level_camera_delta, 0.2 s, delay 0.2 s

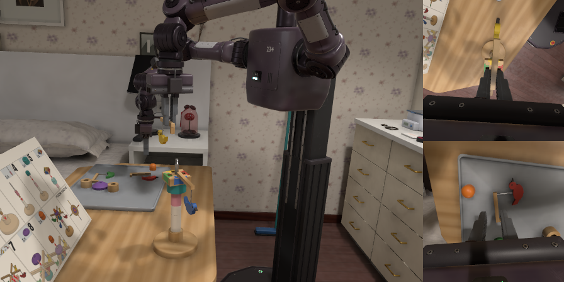R -256 408 1356, 0 100 0, 18 0 -98, 23. L -102 176 870, 0 100 0, 89 0 46, 9. Base. Camera 520, 1 25 97, 100 -4 0

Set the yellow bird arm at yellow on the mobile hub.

R500500499500500500500 L502543497500500500491 B500500500
